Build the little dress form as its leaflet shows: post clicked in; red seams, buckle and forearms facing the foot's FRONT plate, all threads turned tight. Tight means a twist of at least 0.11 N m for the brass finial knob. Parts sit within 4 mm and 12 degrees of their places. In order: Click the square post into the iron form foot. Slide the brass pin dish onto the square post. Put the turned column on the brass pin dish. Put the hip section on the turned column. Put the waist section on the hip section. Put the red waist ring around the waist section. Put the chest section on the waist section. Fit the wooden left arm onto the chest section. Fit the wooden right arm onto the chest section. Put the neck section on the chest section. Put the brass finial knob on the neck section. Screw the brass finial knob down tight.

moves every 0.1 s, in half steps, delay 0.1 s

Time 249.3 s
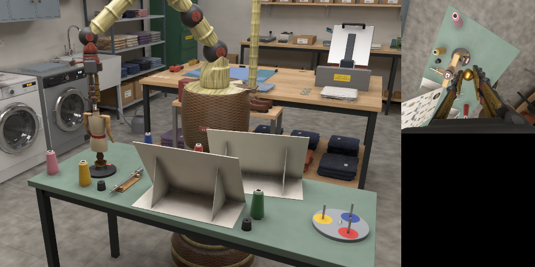C521 R374617668501600496484504599026e450488712

R525462452498482499500
R514480469498488499500
R510496483498494499500
R506508494
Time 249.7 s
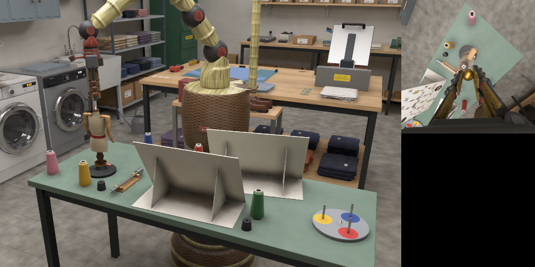C521 R379611658502600496472505596026e454486709

R503512499
R504508500
hold
hold
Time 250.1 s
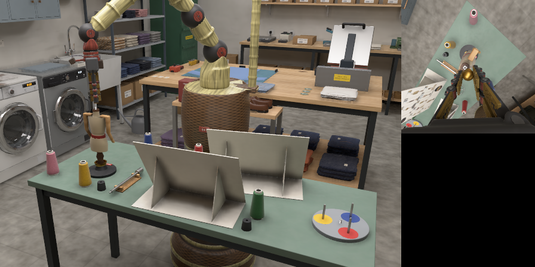C521 R379613658502600495472505596026e453487708

hold
hold
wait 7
R505496503
hold
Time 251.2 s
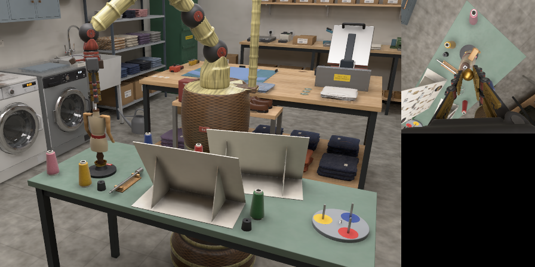C521 R379613658502600495472505596026e453487708

hold
hold
R502498497503498502500
R501500491508500502500
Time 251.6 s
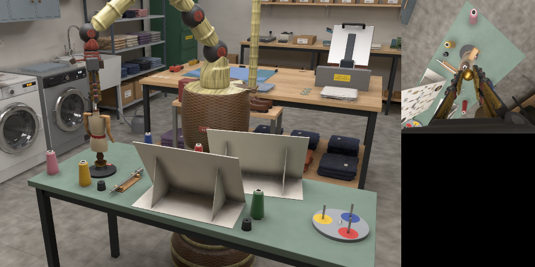C521 R379613658502600495471505596026e454487708

R502500489508500502500
R504500490505500503500
R503500495
R502502497
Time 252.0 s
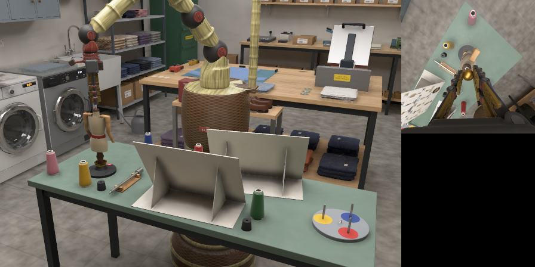C521 R379614655501600500471500596026e453489705

R504504498
R503508499
R504508500
R503504502
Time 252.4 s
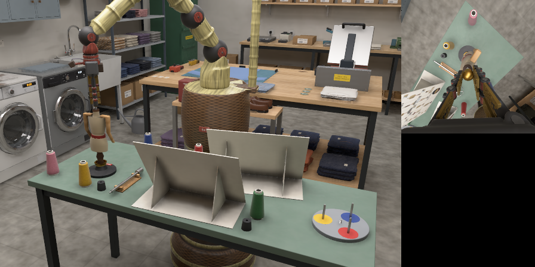C521 R379617655500600500471500596026e453490704

R503502502
R503502502
R503502502
R503502502
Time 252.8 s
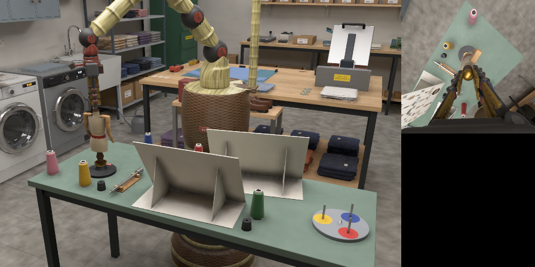C521 R379618655500600500471500596026e452490704

hold
R503498502
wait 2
R503500502
R503502502500508500500
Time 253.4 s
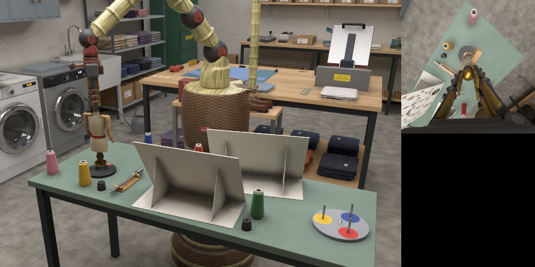C521 R379619654500600500471500596026e452491704

R503502502500546500500
R503502502502586501500
R503502502502604501500
R503502502502608501500
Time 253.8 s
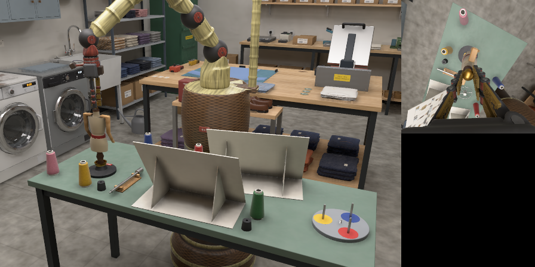C521 R379619654500600500504500600026e452491704

R504502505503608499500
R504502505503608499500
R504502505503610499500
R504502505503610499500
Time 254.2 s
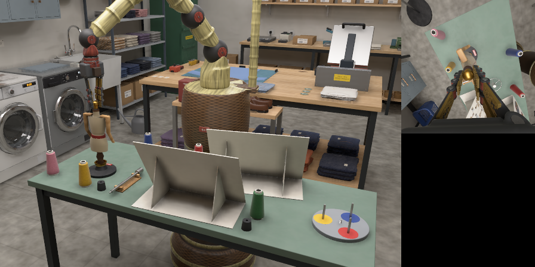C521 R379619654500600499575500566026e452491704

R504502505503610499500
R507502504503608499500
R507502504503608499500
R507502504503610499500
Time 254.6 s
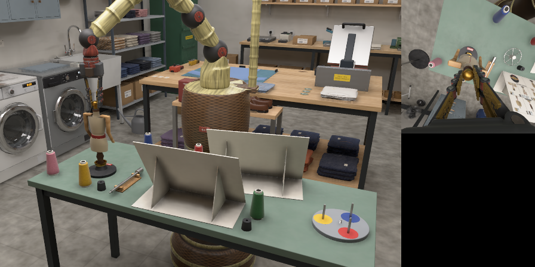C521 R379619654500600500599500489026e452491704

R507502504501610498500
R507502504501608498500
R507502504503608499500
R507502504503610499500
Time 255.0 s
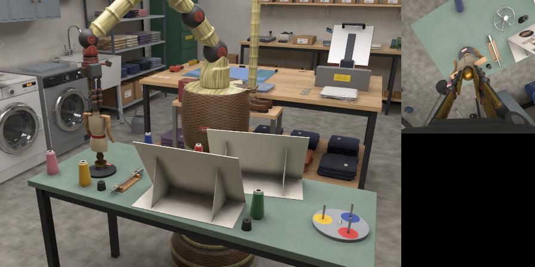C521 R378619654500600500560500420026e452491704

R507502504503610499500
R507502504503608499500
R508502502503608499500
R508502502503610499500
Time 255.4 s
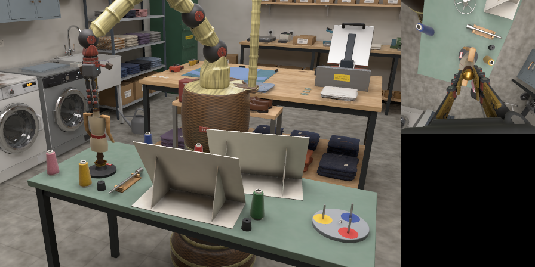C521 R378619654500600499483499402026e452491704

R508502502504610500500
R508502502503608499500
R506502501504608498500
R506502501504610498500
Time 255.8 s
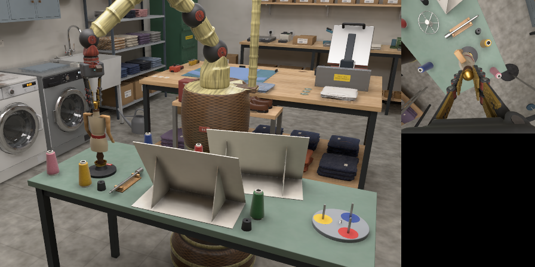C521 R378619655499600499416499445026e452491704

R506502501503610499500
R506502501501608498500
R506502501501608498500
R506502501501602498500
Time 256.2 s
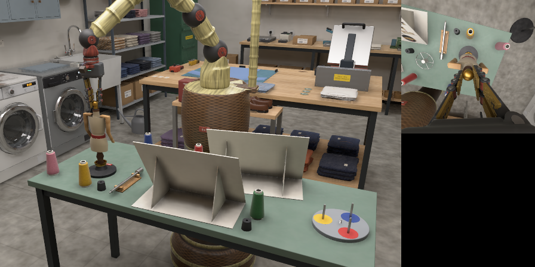C521 R379619655500600500403500524026e452491704

R504502500501564498500
R503502502500524500500
hold
hold
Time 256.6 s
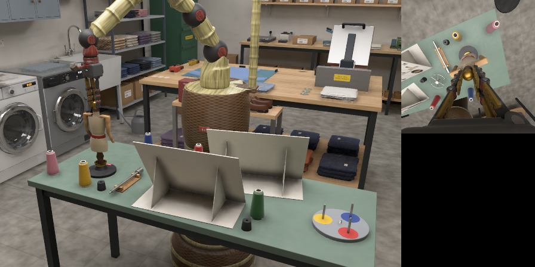C521 R379619655500600500426500567026e452491704

R504502500500500500510
hold
hold
hold
R503498502
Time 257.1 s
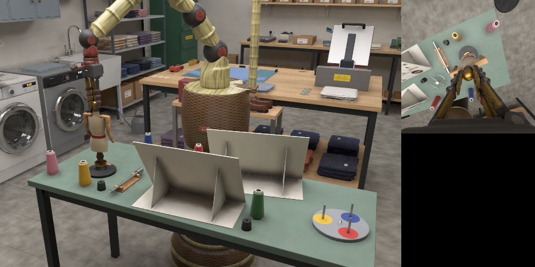C521 R379619655500600500426500567030e452492704

R503494502500500500500
R503494502500492500500
R503496502500456500500
R502496501498418499500
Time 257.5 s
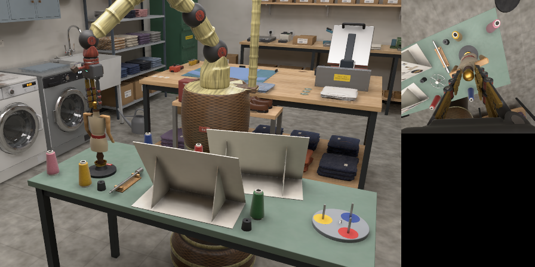C521 R379620655501600500424500565036e452492704

R502496501498400499500
R503496502498396499500
R503494502497396501500
R503494502497396501500
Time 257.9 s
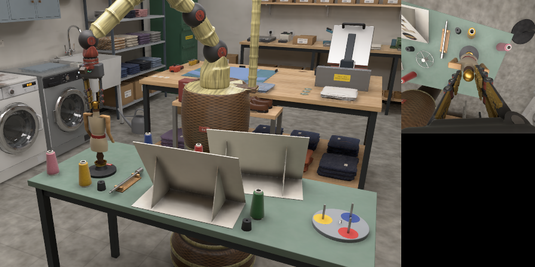C521 R379620655501600500400501502036e452492704

R503496502500396500500
R502496501500396500500
R502496501498396499500
R503496502498398499500
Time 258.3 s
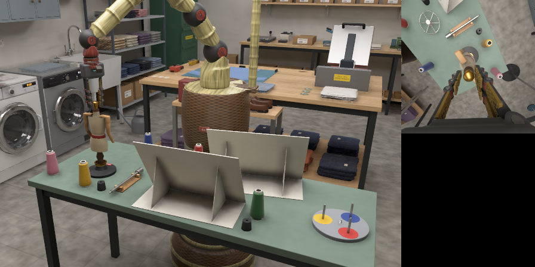C521 R379619654500600500429500430036e452492704

R503496502498398499500
R503496502498396499500
R503496502500396500500
R503496502500396500500
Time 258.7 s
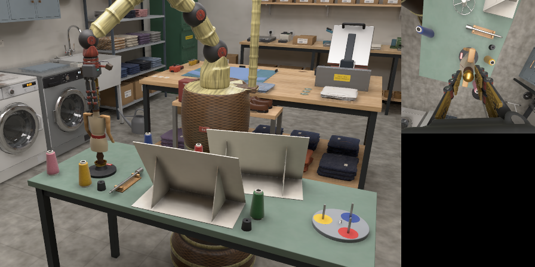C521 R379619655501600500499500400036e452492704

R502494501498396499500
R502494501498396499500
R503496502497398501500
R503496502497398501500
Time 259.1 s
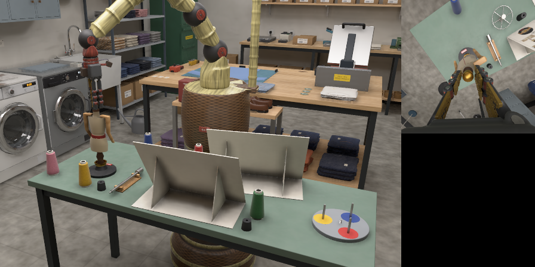C521 R379619655501600500571500429036e452492704

R503496502498396499500
R503496502500396500500
R502498501500396500500
R503496499498396499500
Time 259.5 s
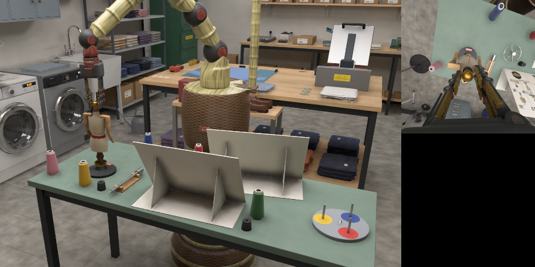C521 R379619655501600500600499500036e452492704

R503496502498396499500
R505496503497396501500
R503494502497398501500
R503494502500404500500
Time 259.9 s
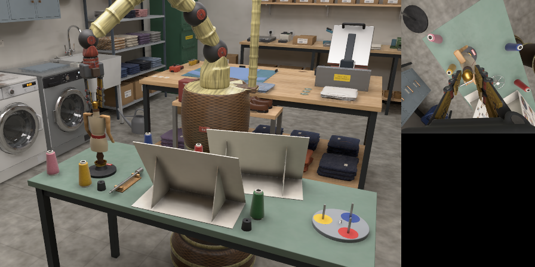C521 R379619655501600500570500571036e452492704

R502496501500440500500
R504498500500480500500
hold
R503496502500500500480
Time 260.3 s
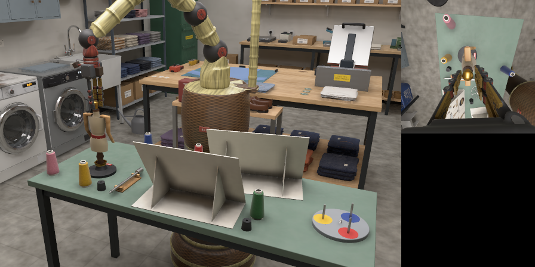C521 R379619654501600500531500595036e452492704

hold
hold
hold
hold
hold
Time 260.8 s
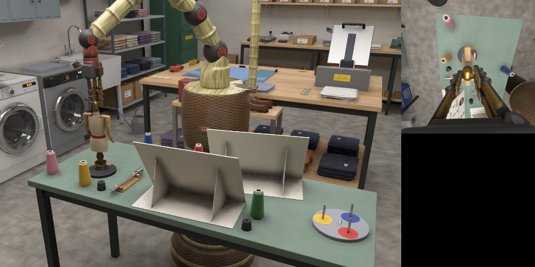C521 R379619654501600500531500595027e452492704

hold
hold
R502496504500508500500
R502496504500544500500
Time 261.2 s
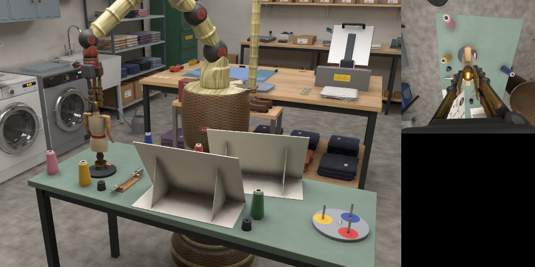C521 R379619654501600500531499595026e452492704

R505496503502582501500
R504496505502600501500
R504496505502604501500
R504496505502604501500
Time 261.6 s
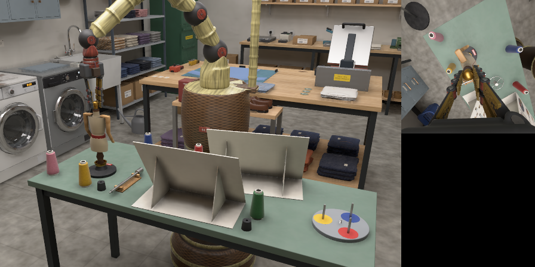C521 R379619654501600500580500560026e452492704

R504496505502604501500
R505496503503606499500
R505496503503606499500
R505496503503604499500
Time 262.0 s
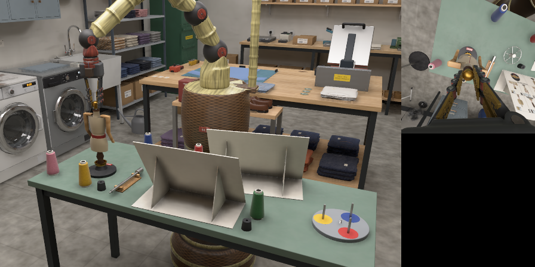C521 R379619654500600500599500486026e453492704

R505496503503604499500
R505496503502604501500
R505496503502604501500
R505496503502604501500
